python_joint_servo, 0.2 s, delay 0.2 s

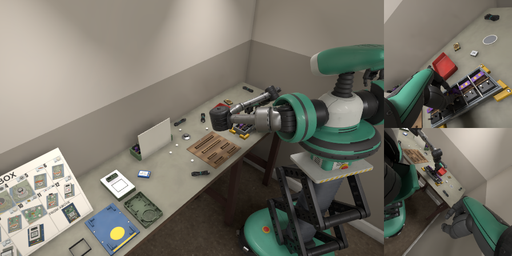R joints 135 122 -71 138 -49 100 166, 211 -331 322, 1 0 -100, 71 71 0, 3, tips 15 34 124, 16 60 125, 6 43 74, -10 40 66, -22 39 60. L joints 71 49 -76 129 35 -104 99, 444 153 74, 0 1 -100, -87 -49 0, 0, tips 16 -36 124, 16 -57 126, 7 -45 63, -10 -43 56, -22 -42 51. Torso joints 224. Base. Camera -658 815 964, 76 -21 -62, -27 -96 0
right.servo_j([2.351, 2.138, -1.245, 2.415, -0.859, 1.754, 2.893])
right.gripper.move(0.003)
right.move_thumb(0.015, 0.034, 0.124)
right.move_index(0.016, 0.060, 0.125)
right.move_middle(0.006, 0.043, 0.074)
right.move_ring(-0.010, 0.040, 0.066)
right.move_little(-0.022, 0.039, 0.060)
left.servo_j([1.237, 0.864, -1.330, 2.253, 0.608, -1.821, 1.734])
left.gripper.move(0.000)
left.move_thumb(0.016, -0.036, 0.124)
left.move_index(0.016, -0.057, 0.126)
left.move_middle(0.007, -0.045, 0.063)
left.move_ring(-0.010, -0.043, 0.056)
left.move_little(-0.022, -0.042, 0.051)
torso.move(0.224)
base.move(0.000, 0.000, 0.000)

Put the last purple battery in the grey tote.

right.move_thumb(0.015, 0.034, 0.125)
right.move_middle(0.007, 0.043, 0.074)
right.move_little(-0.021, 0.039, 0.060)
left.servo_j([1.220, 0.862, -1.343, 2.242, 0.584, -1.803, 1.739])
left.move_thumb(0.018, -0.049, 0.120)
left.move_index(0.018, -0.044, 0.120)
left.move_middle(0.007, -0.045, 0.062)
